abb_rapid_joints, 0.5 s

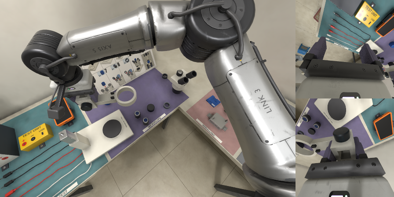R joints 116 4 -107 83 -62 79 -93, 500 74 241, 0 0 -100, 25 97 1, 46. L joints 104 73 -86 101 97 -106 63, 460 459 254, 0 0 -100, 56 -83 0, 94. Torso joints 223. Base. Camera 222 -29 575, 48 -22 -85, -42 -91 0
T_ROB_R: MoveAbsJ [116.5,3.6,-106.9,83.4,-61.7,79.3,-92.5], vmax, fine, tool0;
T_ROB_R: g_MoveTo 45.9;
T_ROB_L: MoveAbsJ [103.8,73.3,-86.2,101.3,97.5,-106.0,63.4], vmax, fine, tool0;
T_ROB_L: g_MoveTo 94.0;
Set_torso [222.7];
Set_base [0.0,0.0,0.0];

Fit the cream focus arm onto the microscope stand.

T_ROB_R: MoveAbsJ [117.5,-8.3,-100.6,78.0,-60.2,82.5,-103.2], vmax, fine, tool0;
T_ROB_R: g_MoveTo 35.9;
T_ROB_L: MoveAbsJ [103.9,73.3,-86.2,101.2,97.5,-106.0,63.3], vmax, fine, tool0;
Set_base [-0.1,0.0,0.0];
